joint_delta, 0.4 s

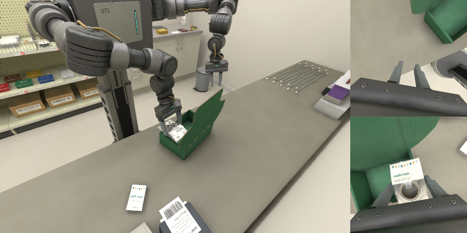R joints 89 5 -109 97 -71 -23 -1, 541 -47 128, 34 0 -94, 3 -100 1, 81. L joints 102 46 -112 118 -72 -11 -69, 503 311 200, 22 2 -98, -75 -64 -18, 31. Torso joints 868. Camera 883 -397 630, -52 54 -66, 69 72 4

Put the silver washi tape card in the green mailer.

R490386505362514533451497 L498499499499501498500500 T502
